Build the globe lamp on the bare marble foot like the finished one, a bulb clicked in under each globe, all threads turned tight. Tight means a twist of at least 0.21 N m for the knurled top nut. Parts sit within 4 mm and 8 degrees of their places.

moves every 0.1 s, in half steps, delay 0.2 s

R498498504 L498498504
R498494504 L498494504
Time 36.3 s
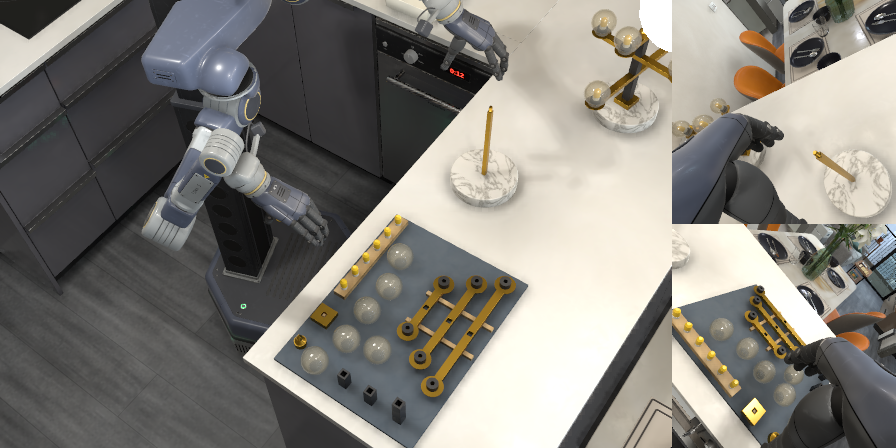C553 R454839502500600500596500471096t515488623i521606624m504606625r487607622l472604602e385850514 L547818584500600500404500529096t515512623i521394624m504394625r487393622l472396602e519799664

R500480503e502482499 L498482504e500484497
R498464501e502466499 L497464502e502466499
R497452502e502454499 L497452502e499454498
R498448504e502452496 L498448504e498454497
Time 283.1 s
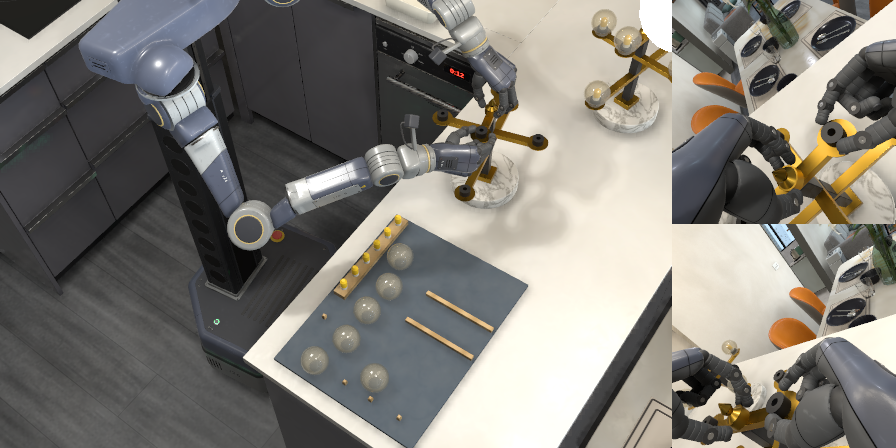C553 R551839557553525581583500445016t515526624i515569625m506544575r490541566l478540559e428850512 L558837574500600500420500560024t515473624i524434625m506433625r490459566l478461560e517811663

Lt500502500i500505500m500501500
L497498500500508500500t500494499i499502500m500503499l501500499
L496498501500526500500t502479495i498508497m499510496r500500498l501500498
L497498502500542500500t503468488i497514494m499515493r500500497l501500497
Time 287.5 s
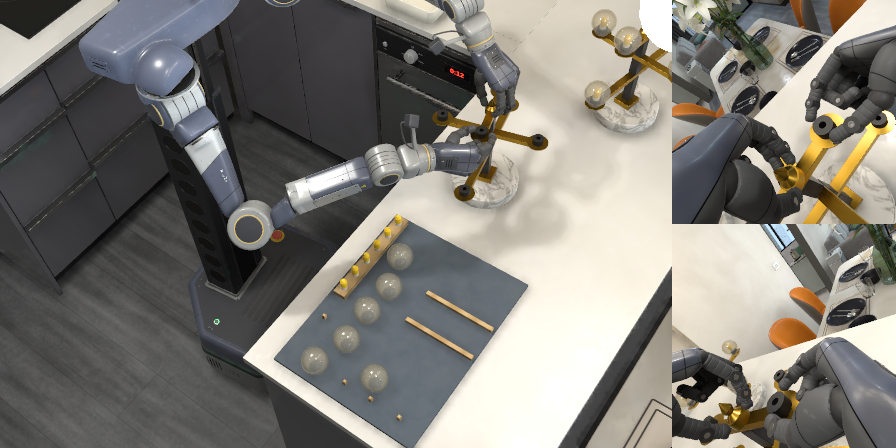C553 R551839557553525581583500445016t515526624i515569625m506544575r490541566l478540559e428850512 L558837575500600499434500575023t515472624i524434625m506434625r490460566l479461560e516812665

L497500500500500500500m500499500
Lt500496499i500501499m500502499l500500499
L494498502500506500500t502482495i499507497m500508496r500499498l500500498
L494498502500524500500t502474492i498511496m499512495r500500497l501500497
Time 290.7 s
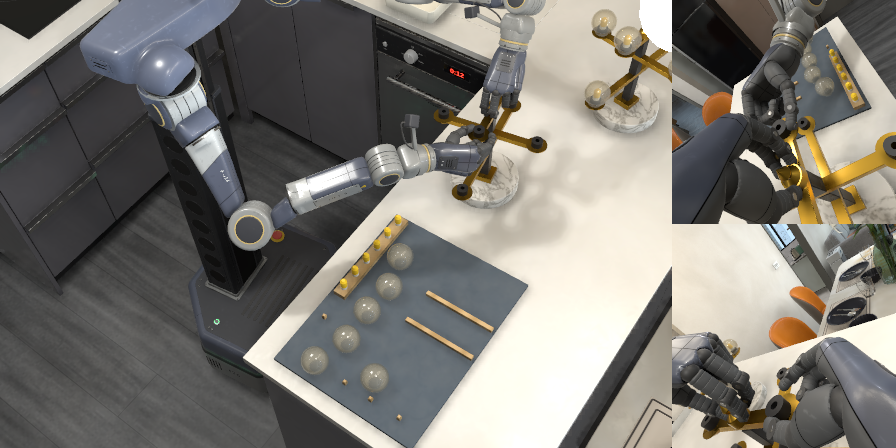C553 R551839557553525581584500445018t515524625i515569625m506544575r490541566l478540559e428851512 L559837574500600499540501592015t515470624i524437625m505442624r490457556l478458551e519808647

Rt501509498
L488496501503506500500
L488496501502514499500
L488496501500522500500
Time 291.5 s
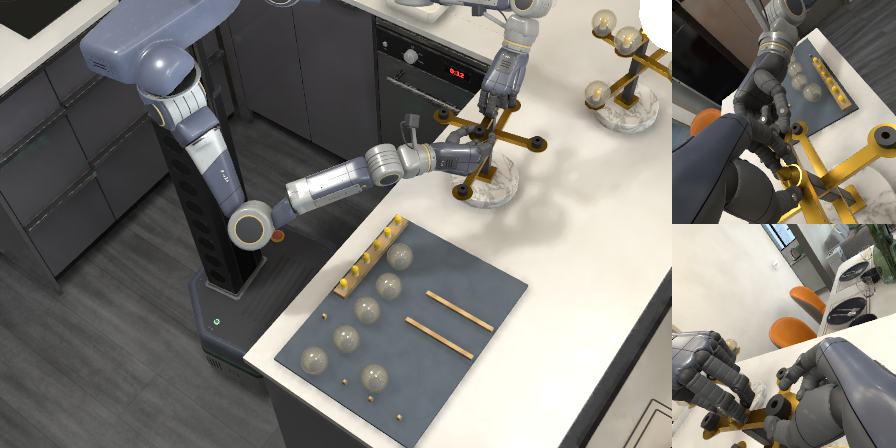C553 R551839557553525581584500445017t515525624i515569625m506544575r490541566l478540559e428851512 L559837574500600499552501585015t515470624i524437625m505442624r490457556l478458551e519806643

Rt500508499 L490498503501512502500
L488498501501520502500
L488498501503522500500
L488496501502522499500
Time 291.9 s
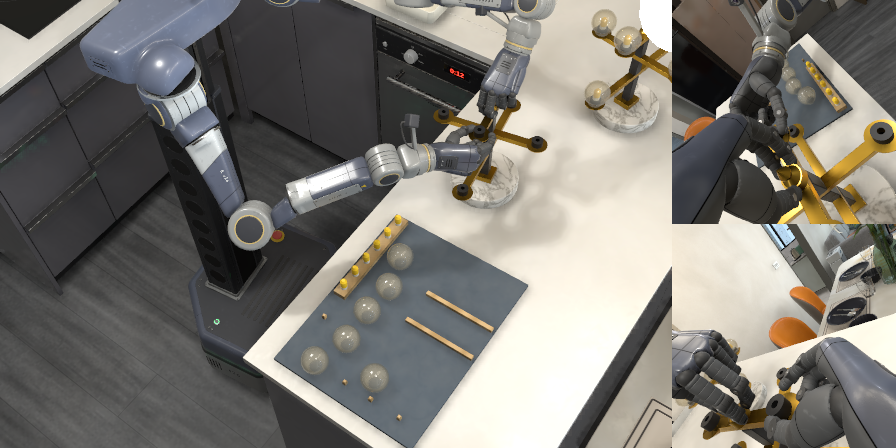C553 R551839557553525581584500445017t515525624i515569625m506544575r490541566l478540559e428851512 L559837574499600499559501581015t516470624i524437625m505442624r490457556l478458551e518804638

Lt493469486m501508495
Rt501508498 L488496501503508500500
hold
hold
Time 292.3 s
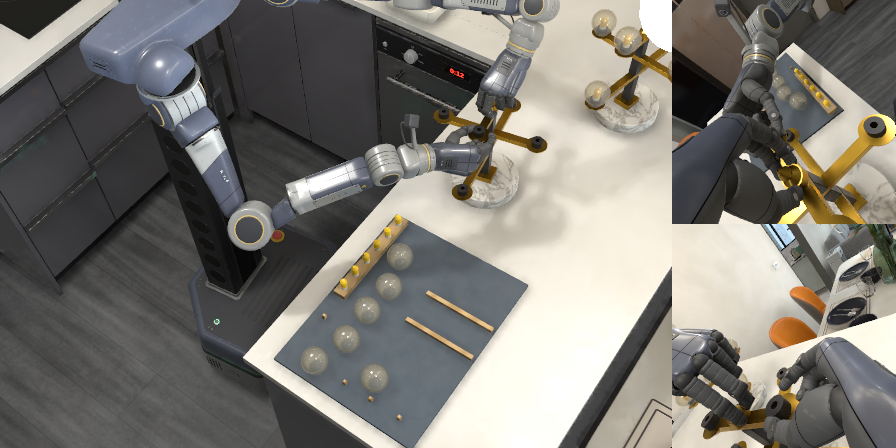C553 R551839557553525581584500445017t515524625i515569625m506544575r490541566l478540559e428851512 L559837574500600499565501576016t517470624i524436625m506443624r490457556l478458551e518802635

L488496504500488500500t491469486m500507496
L488496504500470500500t496477491i497515495m500505497
L488494504501464502500t498492498i499505499m500502499e503522550
L488494501501466502500t502501500i500499500m500500499e502514542
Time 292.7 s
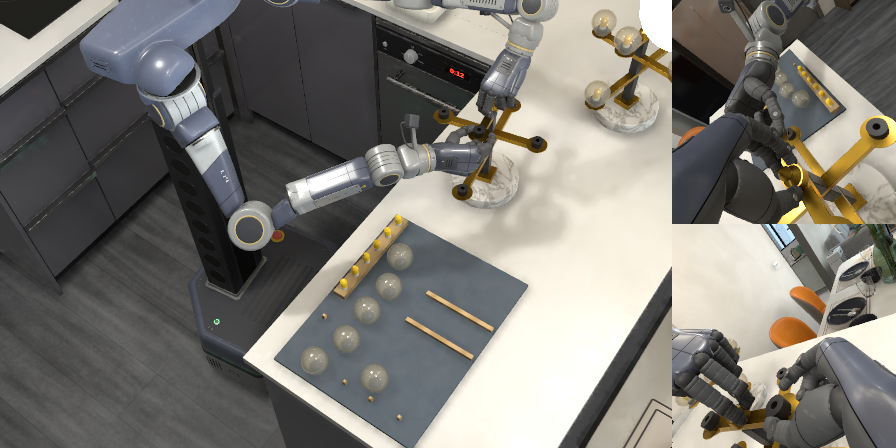C553 R551839557553525581584500445017t515524624i515569625m506544575r490541566l478540559e428851512 L559837574500600499557501582016t515470624i524437625m506441624r490457556l478458551e518805640

L490494500501478502500t503502500i500497500m500499500
L491494502t503503500i500496500m500498500
Lt502503500i500495500m500497500
Rt501504499 Lt500505500i500495500m500490500r500502504l501502503
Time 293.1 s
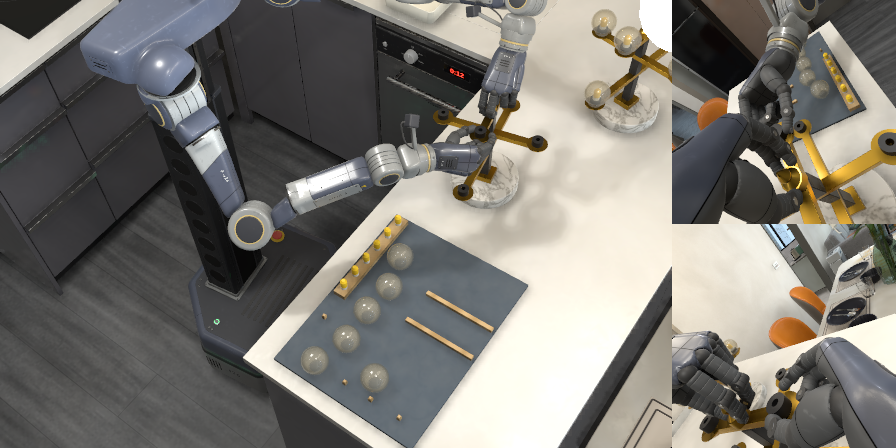C553 R551839557553525581584500445015t515527624i515569625m506544575r490541566l478540559e428851512 L558837574499600499542501591021t515473624i524435625m506439625r490457556l478458551e519807646

Lm501489500r500501504l500501503
Rt501503500 Lt499502500r500502507l501502505
Rt501502500 L497498500502494499500t499500500m500498500r500501505l500501503
L497500500502462499500r500500504
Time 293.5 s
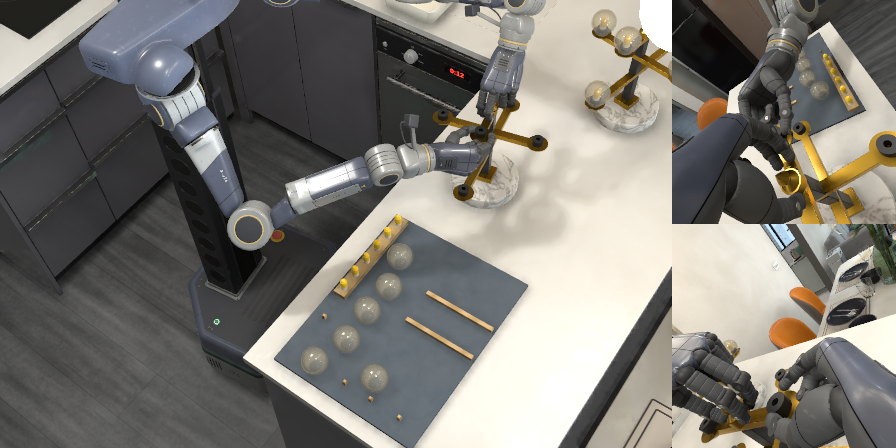C553 R550839557553525581583500445014t515527624i515569625m506544575r490541566l478540559e428851512 L558836574499600500543501591034t516478624i524429625m506429625r490459559l478459554e519807646

Rt501501500 L497502502500430500500i499500500r500500502l500500502
L496500505500414500500r500500502e489526571
Rt500501500 L497500502500412500500t500497500i500503500m500503500r500500502l501501503
L496500501499412498500t500496500i500501500m500501500r500500501
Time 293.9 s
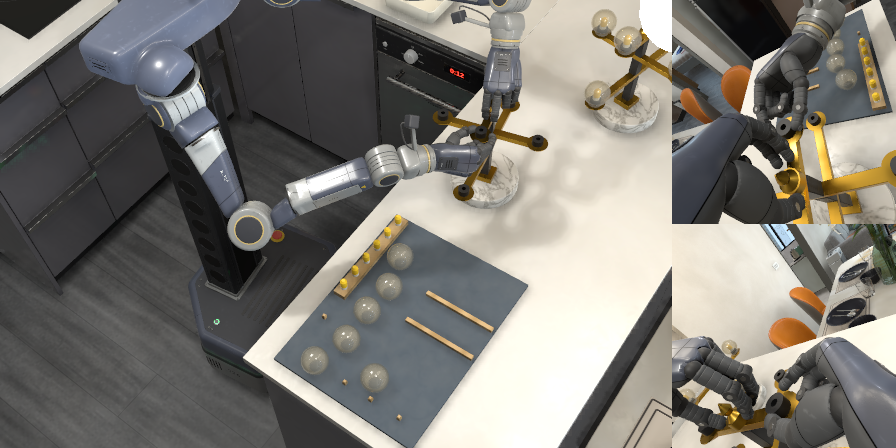C553 R551839557553525581583500445015t515526624i515569625m506544575r490541566l478540559e428851512 L558837574499600500509500600034t515478624i524429625m506428625r490460564l478460557e518811654

L496500498497418500500t501487497i499505499m500505499r500500498l501500499e494492532
Rt500499500 L496498498498448501500t500497500i500504500m500504500r500501500l500499500
Lt499499501m500503501r500500501l500500501
Lt500505501i501502501m500498501
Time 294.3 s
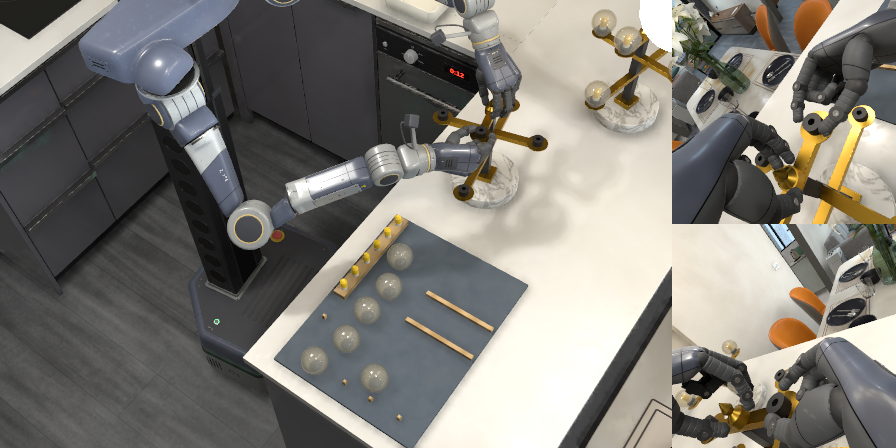C553 R551839557553525581583500445015t516526624i515569625m506544575r490541566l478540559e428850512 L558837575500600500450500587023t516471623i523433625m506432624r490460565l479461558e516812665

Rt500499500 L497500500500500500500i500504500
Li500505500
L497498502500504500500t500498500i500501500m500501500
L497498502500520500500t501483496i499507497m500508497r500500498l500500498
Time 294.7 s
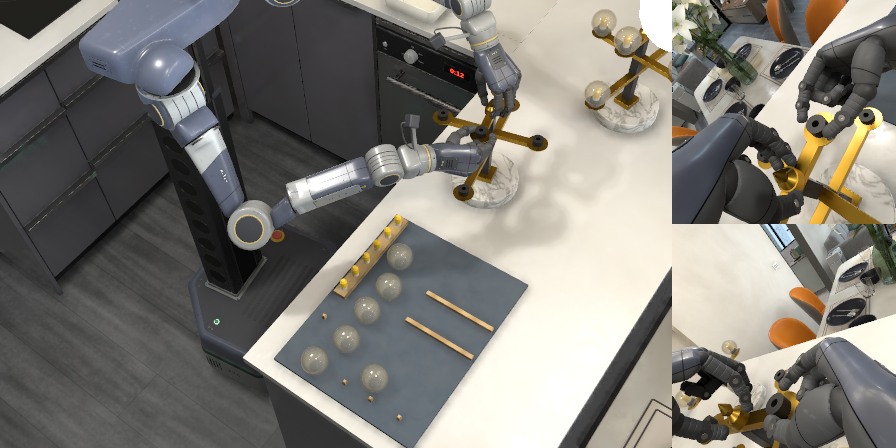C553 R551839557553525581583500445017t515525624i515569625m506544575r490541566l478540559e428850512 L558837574500600500447500585026t515475624i524436625m506431625r490460566l479461560e516811665

L497500502500536500500t503471490i497514495m500514495r500500497l501500497
L497500502500544500500t503471489i497516495m499513495r500500497
L498498501500546500500t502478492i498512496m499510497r500500497l501499497
L497498500500548500500t500480493i498513496r500500497
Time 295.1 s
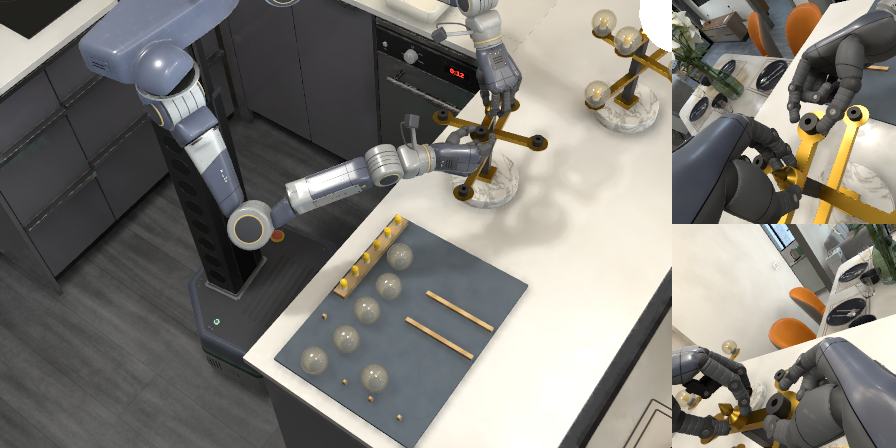C553 R551839557553525581583500445017t515525624i515569625m506544575r490541566l478540559e428850512 L557837575499600500463500593017t516468623i524437625m506435624r490460564l479461558e516812665

L497498500500548500500r500500497l500500498
L497498500500546500500t497479492i498513495r500500497l500500498e507490467
L497498500499544498500t496476490i498515495m501510496l500500498
L497498500499528498500t495472488i498516494m501511495r500499497l500499498
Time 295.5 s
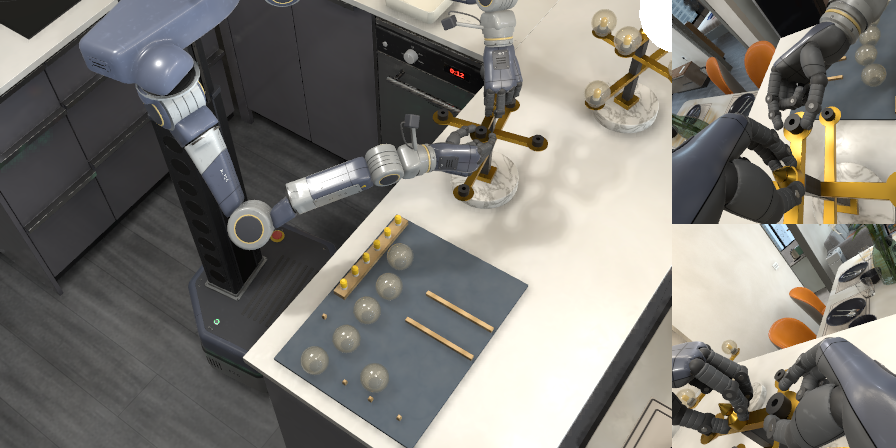C553 R551839557553525581583500445017t515525624i515569625m506544575r490541566l478540559e428850512 L558837575499600500498500600014t521467623i523438625m505437624r490460561l479460555e517813659

Lt493471487i497517493m501511495l500499498
L496498501
Lt491472487r500499499l500499499
hold
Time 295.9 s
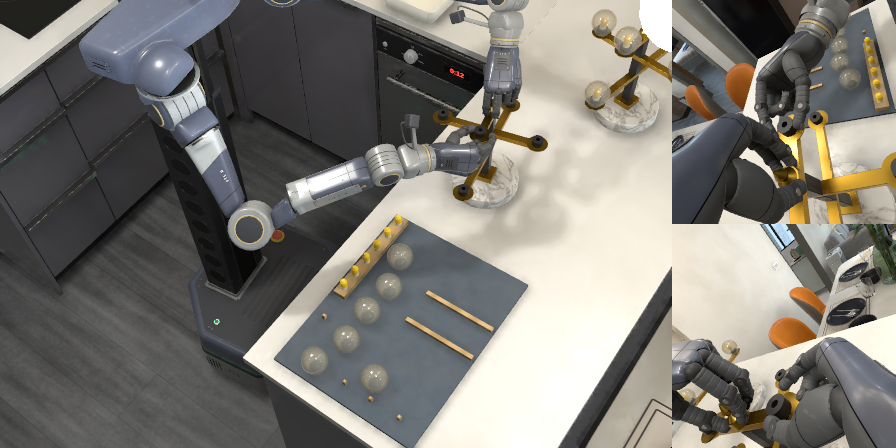C553 R551839557553525581583500445017t515524624i515569625m506544575r490541566l478540559e428851512 L558837575500600499514501599013t523467623i523439625m505438624r490459557l478459552e518812656

hold
L497498500502516499500t490472486r499499499
Rt500501500 L497498500502528499500
L497498500501532502500t488472486i498517493r500499499
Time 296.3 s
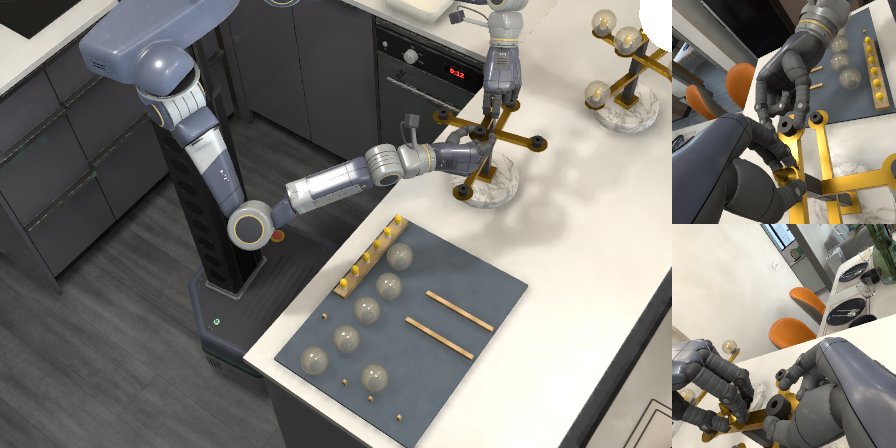C553 R551839557553525581583500445018t515524624i515569625m506544575r490541566l478540559e428851512 L558837575500600499515501599013t522466623i523438625m505438624r490458557l478459551e518812656

L497498500501532502500
L496498501500522500500t486472487
Rt500503499
Rt500504499
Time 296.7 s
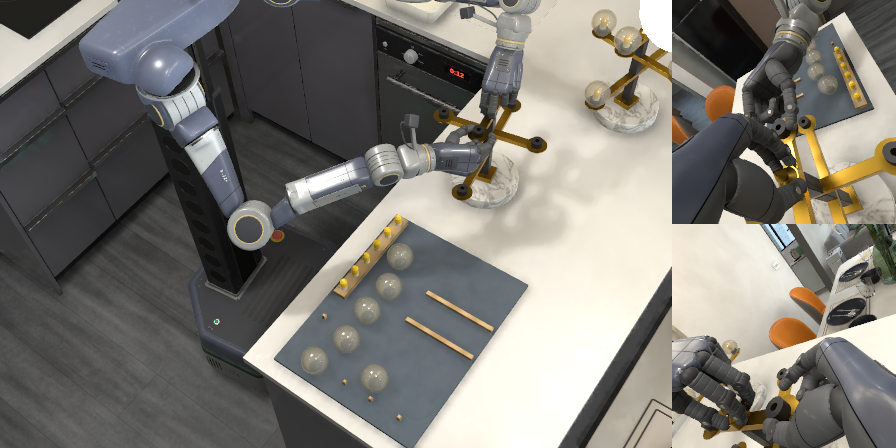C553 R551839557553525581584500445020t515522625i515569625m506544575r490541566l478540559e428851512 L558837575500600500535500594013t524466623i523438625m505438624r490457556l478458551e519809649

Rt500505499
Rt500506499
hold
Rt500507499
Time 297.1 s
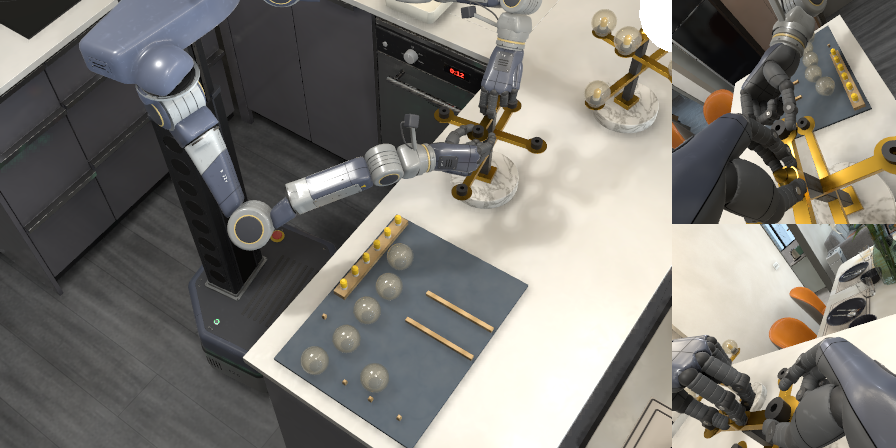C553 R550839557553525581584500445020t515521625i515569625m506544575r490541566l478540559e428851512 L558837575500600499536501593013t523466623i523438625m505438624r490457556l478458551e519809649

Lt485472486i498516494
Rt500508499
hold
Rt500508499
hold
Rt500508499 L496498501501510502500
L494498502501522502500
L494498502500532500500
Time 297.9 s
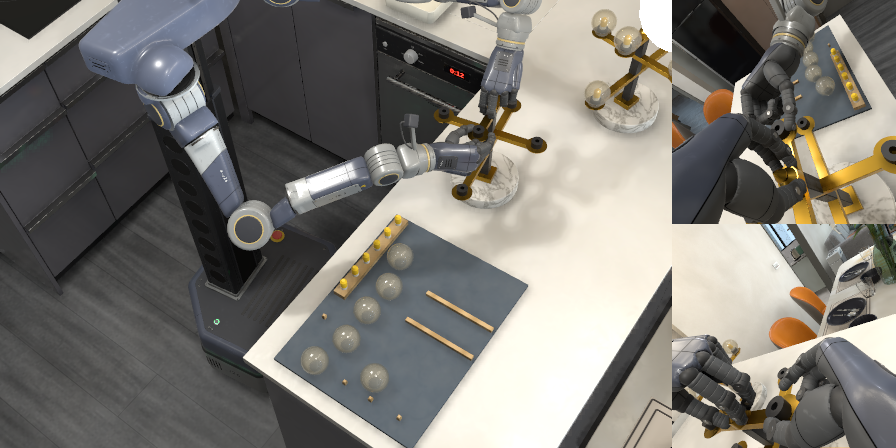C553 R550839557553525581584500445018t515523625i515569625m506544575r490541566l478540559e428851512 L558837575500600499537501593013t523466623i524438625m505438624r490457556l478458551e519809649

L492498503502536499500
Rt500509498 L491498502502530499500
L492498503501516502500
Rt501510498
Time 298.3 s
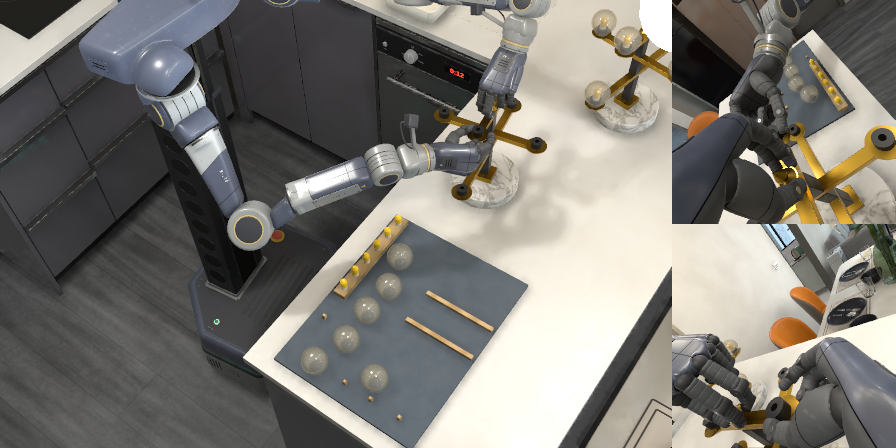C553 R550839557553525581584500445019t515522625i515569625m506544575r490541566l478540559e428851512 L558837575500600499554500584013t524466623i524438625m505438624r490457556l478458551e519806643

Rt501511498
hold
Rt500512498 L491498502503496500500e499492506
L491498502503480500500e501504524
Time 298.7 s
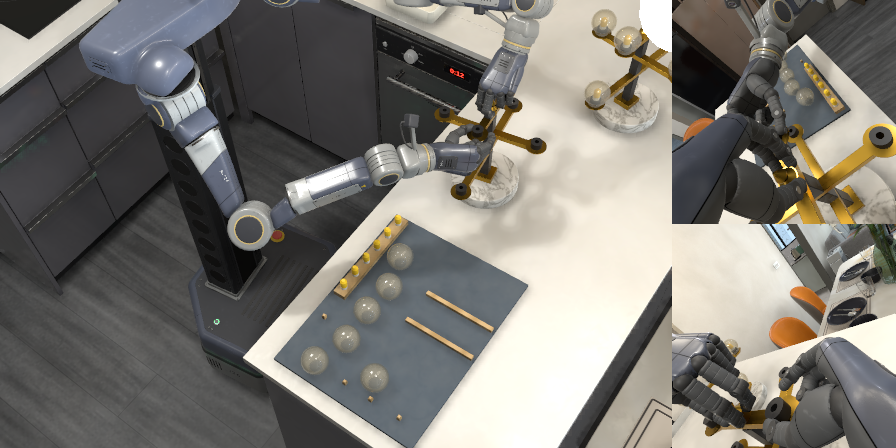C553 R550839557553525581584500445020t515522625i515569625m506544575r490541566l478540559e428851512 L558837575500600499557501582013t524466623i524438625m505438624r490457556l478458551e519806641

Rt501513497 L492496503501470502500t492486495i499508498m501506498
L494496502501466502500t501500500i500499500m500501500
L494496499500472500500t502501500i500498500m500500499
L496496501500486500500t502502500i500497500m500498500
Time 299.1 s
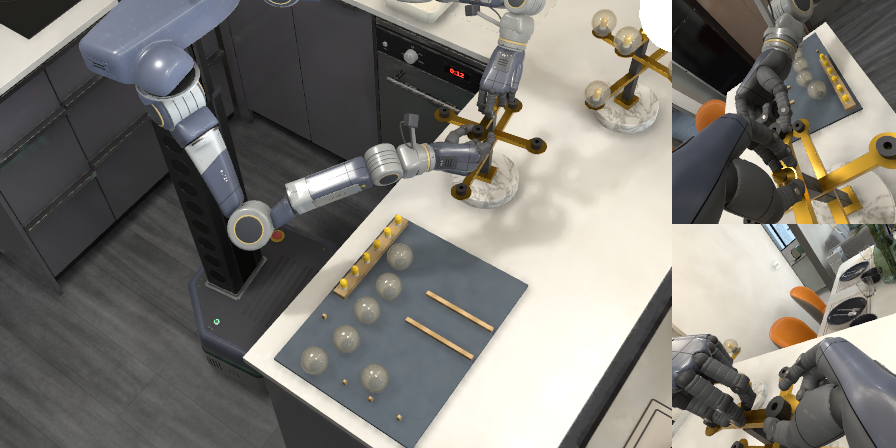C553 R550839558553525581584500445018t515524624i515569625m506544575r490541566l478540559e428851512 L557837575500600500541501591014t521466623i524438625m505436625r490457556l478458551e519807647

L496496501t501503500i500496500m500497500
Lt498508501i500494500m500495500r500501502l500501501
Lt495508501i500495500m501494500r500503503l500501504
Rt500508499 Lt494506501r500502506l500501503
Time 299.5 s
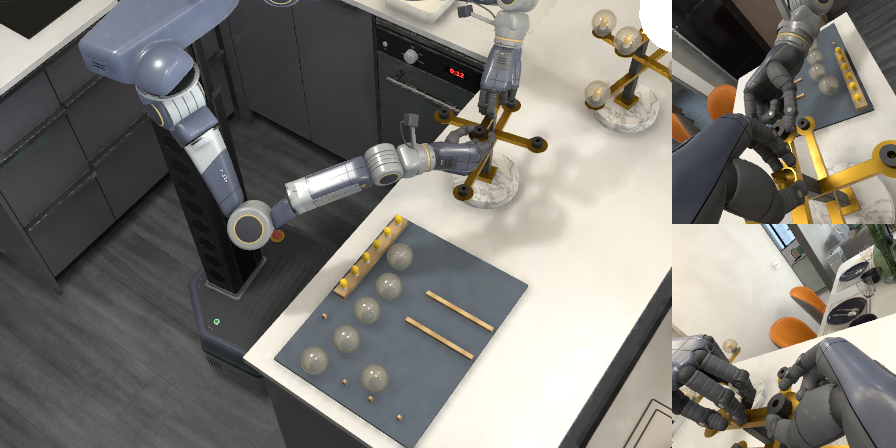C553 R550839558553525581584500445015t515526624i515569625m506544575r490541566l478540559e428851512 L557836575500600500532500595021t523469623i524434625m505432625r490457556l478459551e518809651

Rt500506499 Lt495503500i500498500m501500500r500501504l501501505
Lt497501500r500500503l501501504
Rt500503499 Lt498501500r500500502l501501504
Rt500502500 Lr500500502l500500502
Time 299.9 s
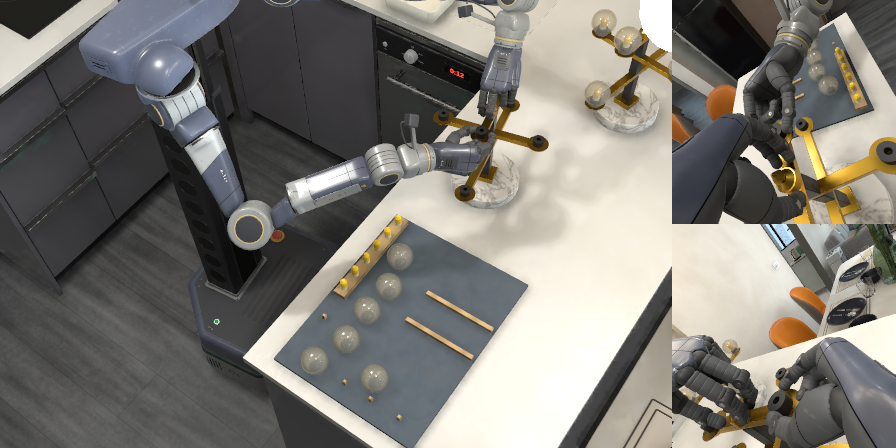C553 R551839557553525581584500445012t515529624i515569625m506544575r490541566l478540559e428851512 L557837575500600500533500595032t517476624i524430625m506428625r490460562l478460556e518809651

Rt500501500 L497500500r500500502
Rt500499500 Lr500500502
Lr500500502
Rt501498500 L496498498t499500500
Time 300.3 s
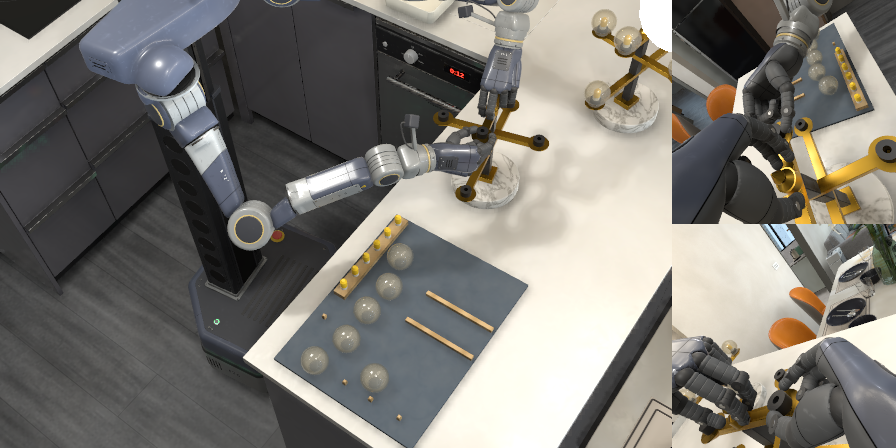C553 R551839557553525581583500445012t515529624i515569625m506544575r490541566l478540559e428851512 L557837575500600500533500595033t516477624i524429625m506429625r490460564l478461559e518809651

Rt500497501 L497498500500492500500
Rt500496501 L497498500500456500500
L498500501500418500500t500498500i500503500m501502500e492518562
L497500502500402500500t501492499i500504500m500503500r500500499
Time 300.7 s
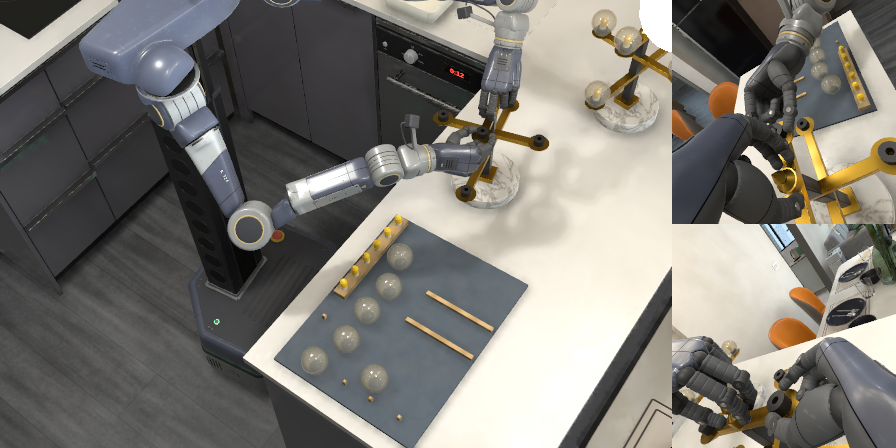C553 R551839557553525581583500445015t515526624i515569625m506544575r490541566l478540559e428851512 L557837575500600500526500596033t515477624i524429625m506429625r490460566l478461559e518809651

L496498501500406500500t500498500i500502500r499500500
L496498495497440500500t500497500i500505500m500504500
L501500494t499498501i500500501m501500500r500500501
R500500497 L500500497500496500500i500499500m500499500e502492499
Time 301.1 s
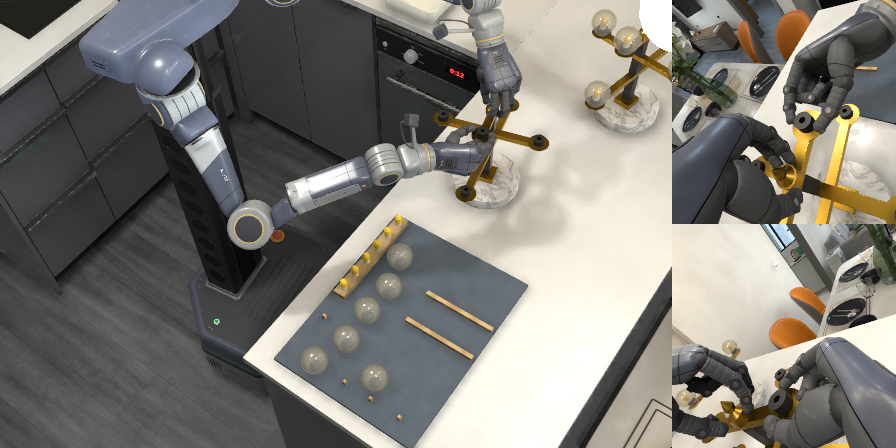C553 R550839557553525581583500445017t515525625i515569625m506544575r490541566l478540559e428851512 L557837575500600500461500592026t515473624i524432625m506431625r490460566l478461559e516812664

R503498498 Lt500497500
R503498500 L497498500t501493498i499506499m500504499r500500499
R502498499 L497498500500502500500t502483494i499512497m500510497r500500497l501500498
L496498498500520500500t503472489i498516495m499515495
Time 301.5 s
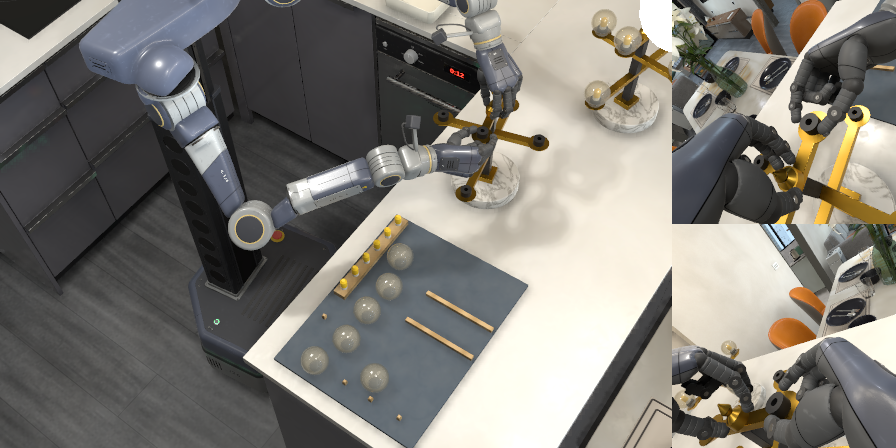C553 R551839556553525581583500445017t515525625i515569625m506544575r490541566l478540559e429850511 L558837574500600500457500590024t515471625i524433625m506431625r490460566l478461559e516811665

L496498498500542500500t504467485i498518493m499516493r500500497l501500497
R499498498 L497496500500552500500r500500497
L497496500500552500500t503467485i497515495m500515494r500500497l500500498
R502498499 L496496498500554500500t500471487i497514496m500513495r500500497l500500498
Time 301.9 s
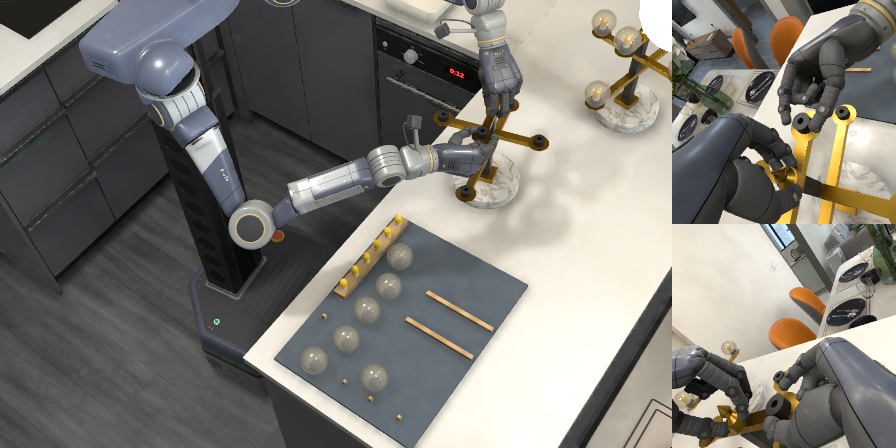C553 R552839556553525581583500445018t515524625i515569625m506544575r490541566l478540559e429850511 L558837574500600500476500597016t517468623i524439624m506435624r490460563l479460556e517812663

L496496498500552500500t497477491i498511497m500509497r500500497l500499498
R500498497t501502499 L496496498500534500500t496474489i498513495m500510496r500499497l500499498
R500498497t501503499 L496496498500514500500t495471486i497515494m500511495l500499498
Rt501504499 Lt494469485m500512494r500499498l500499498
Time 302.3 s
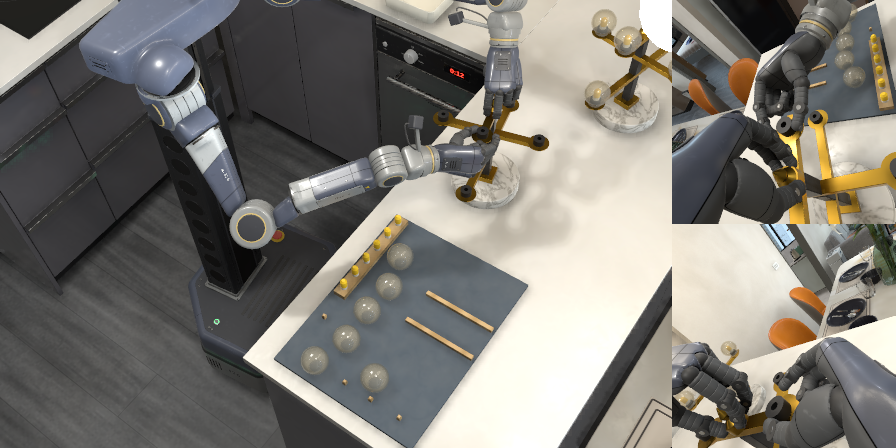C553 R553839556553525581584500445020t515522625i515569625m506544575r490541566l478540559e430849511 L558837574499600500513500599013t522467623i524439625m505437624r490460559l479460554e518812656

Rt501506499 Lr500499499
R499498498 Lt493470485l500499499
Rt501507499 Lr499499499
hold
R500498497t501508499 Lt492470485r500498499
hold
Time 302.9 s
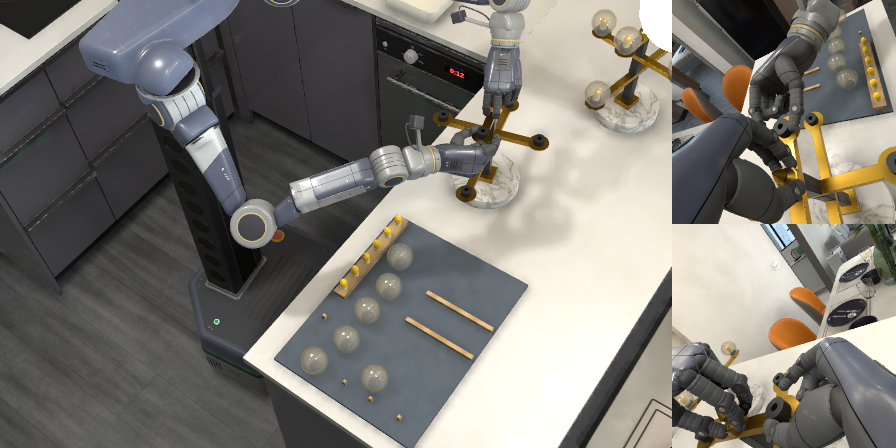C553 R553839556553525581584500445020t515522624i515569625m506544575r490541566l478540559e430849511 L558837574499600500516500599013t522466623i523439625m505438624r490459556l478458551e518811654

R502498496t501508499 Lt490470485
R504500495t502509499
hold
Rt502510499 Lt489470485
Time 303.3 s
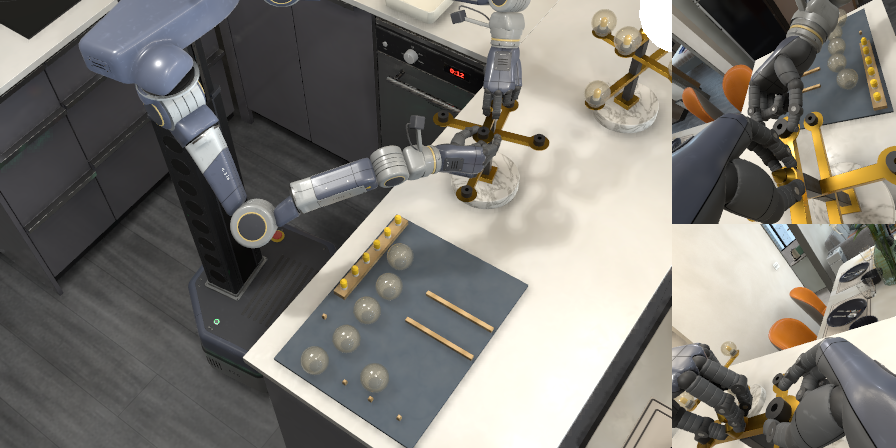C553 R553839556553525581584500445020t514521624i515569625m506544575r490541566l478540559e430848511 L558837574500600500516500599013t521466623i523439625m504437624r490457556l478458551e518811654

Rt502511499
hold
Rt502512498 L497498500500500500500t488470485
R499498498 L497498500500490500500e500496507
R496498501 L497496500500476500500t492476489i499512495m501511495e499496518
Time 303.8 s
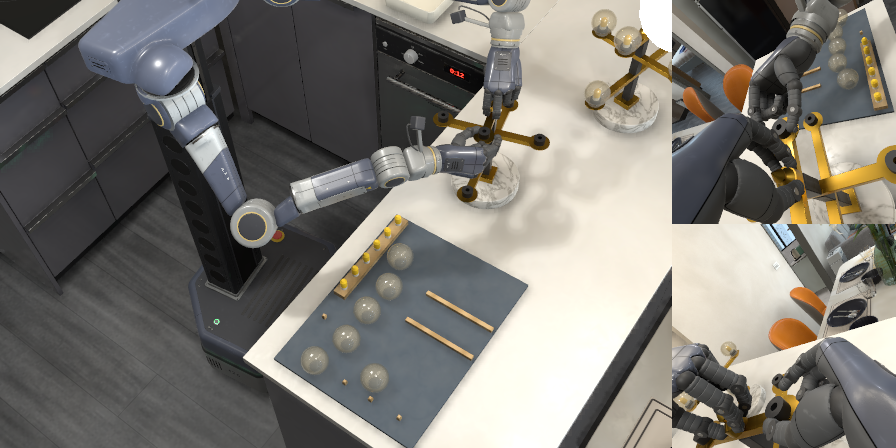C553 R553839556553525581584500445019t515522625i515569625m506544575r490541566l478540559e430848511 L558837574500600500515500599013t520466623i523439625m504437624r490457556l478458551e518811654

R496500501t502511498 L499496498500470500500t496491497i500505499m501505499
R494500499 L499494498500472500500t502501500i500499500m500501500
R494498499 L498494501500482500500t502502500i499497500m500499500
Rt501505499 Lt501502500i499497500m499498499
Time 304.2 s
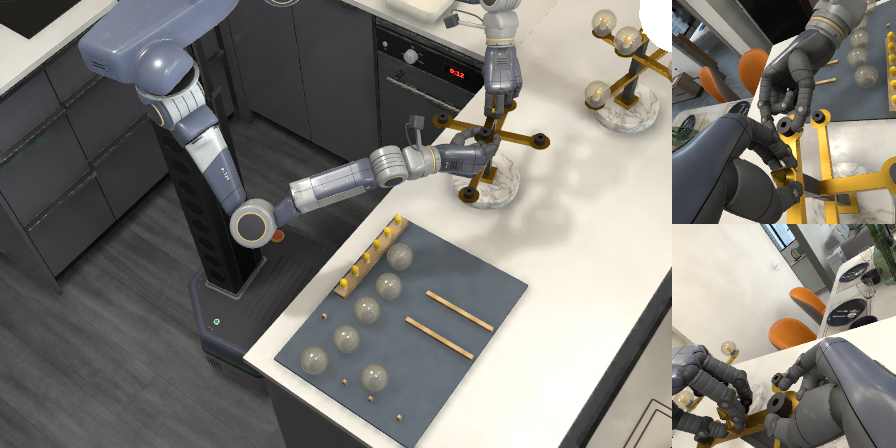C553 R553839556553525581584500445014t515528624i515569625m506544575r490541566l478540559e430849511 L558837574499600499498501600015t519467623i524439625m505436625r490457556l478458551e517811658

Rt501504499 L498498501502498499500t500503500i499496500m499497499
Rt501502499 Lt498508500i500493500m501493500r500501502l500500502
Rt501501499 Lt496507501i500493500m502494501r500502506l501502505
Rt501500500 Lt496505501i501496500m502499501r500501504l501503504
